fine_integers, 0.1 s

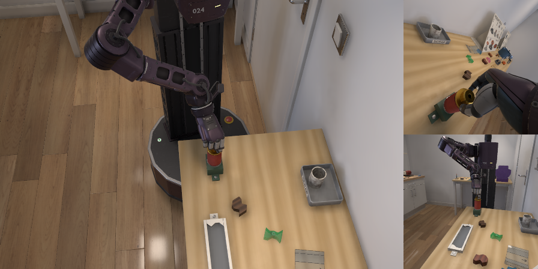R 470 -103 125, -1 0 -100, 99 15 -1, 19, tips 13 17 105, 12 61 105, 6 36 60, -8 34 53, -17 32 48. Base. Camera 1114 -356 1146, -55 18 -81, 33 94 -1
47045,-10350,12542,-20476,-23751,178,1918,1255,1701,10451,1245,6128,10536,552,3631,6033,-783,3390,5345,-1735,3185,4768,0,0,0

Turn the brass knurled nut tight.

47148,-10419,12507,-14068,-28048,42,1244,1256,2145,10451,1243,5821,10538,551,3692,6204,-884,3397,5575,-1745,3223,4897,2,1,-2
